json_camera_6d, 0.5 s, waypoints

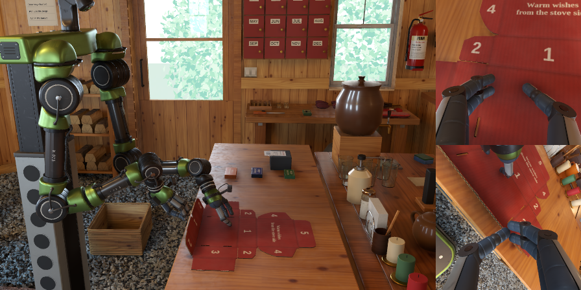R -124 258 1578, 67 71 22, 62 -38 -69, 0, tips 0 -5 142, 12 7 144, -12 7 144. L 43 292 1743, 52 76 39, 0 45 -89, 46, tips 0 33 146, 12 -30 147, -12 -30 147. Base. Camera 1650, -1 -95 -30
{"right": {"position": [-0.124, 0.258, 1.578], "rotation": [0.403, -0.596, 0.694, 0.624, -0.375, -0.685], "gripper": 0.000, "thumb": [0.000, -0.005, 0.142], "index": [0.012, 0.007, 0.144], "middle": [-0.012, 0.007, 0.144]}, "left": {"position": [0.043, 0.292, 1.743], "rotation": [0.855, -0.462, -0.235, -0.001, 0.451, -0.892], "gripper": 0.046, "thumb": [0.000, 0.033, 0.146], "index": [0.012, -0.030, 0.147], "middle": [-0.012, -0.030, 0.147]}, "base": [0.000, 0.000, 0.000]}

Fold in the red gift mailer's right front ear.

{"right": {"position": [-0.135, 0.274, 1.566], "rotation": [0.647, -0.656, 0.389, 0.531, 0.020, -0.847], "gripper": 0.005, "thumb": [0.000, -0.012, 0.146], "index": [0.012, 0.011, 0.147], "middle": [-0.012, 0.011, 0.147]}, "left": {"position": [0.039, 0.306, 1.751], "rotation": [0.869, -0.430, -0.246, -0.009, 0.484, -0.875], "gripper": 0.055, "thumb": [0.000, 0.042, 0.147], "index": [0.012, -0.031, 0.147], "middle": [-0.012, -0.031, 0.147]}, "base": [0.000, 0.000, 0.000]}
